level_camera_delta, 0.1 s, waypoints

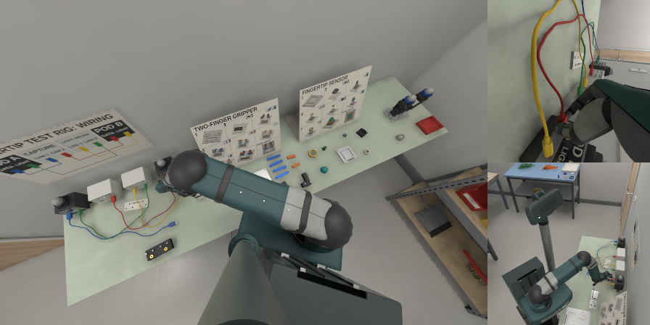R -400 851 239, -31 66 68, -88 6 -47, 4, tips 18 35 124, 16 62 125, 7 45 62. Base. Camera 894, 0 93 36, 100 0 0

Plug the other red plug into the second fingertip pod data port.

R499499502500500501496t501531485i506467484m500500501 B500500500
